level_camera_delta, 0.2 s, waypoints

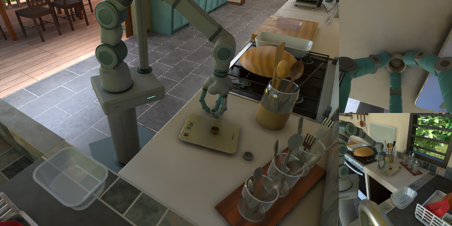R 207 621 773, 0 100 0, -60 0 -80, 29, tips 0 -23 179, 22 13 179, -21 13 179. Camera 640, 1 64 77, 100 -1 0

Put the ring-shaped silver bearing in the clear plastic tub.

R500500500500500500484t500509496i489494495m511493494
